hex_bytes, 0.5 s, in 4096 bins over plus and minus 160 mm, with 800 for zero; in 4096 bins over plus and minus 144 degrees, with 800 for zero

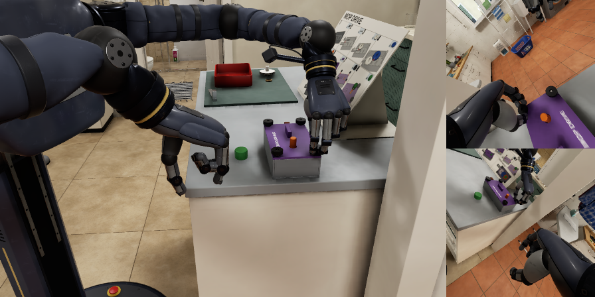R -46 279 450, 0 100 0, 90 0 43, 27, tips 15 17 124, 15 75 125, 6 43 74, -10 41 66, -21 39 59. L 176 334 661, 0 100 1, -1 -1 100, 16, tips 13 -32 124, 24 -61 125, 7 -64 125, -10 -40 63, -21 -39 57. Base. Camera 1286, -2 45 89, 100 4 0

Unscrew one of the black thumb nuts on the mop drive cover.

800800800800800800B908008008008008008008008008008008008008008008008107FD7F57FF8045BEFF481A7CE7E97F98257FA7F58457EF8027F57C37FF7F57D1800800800
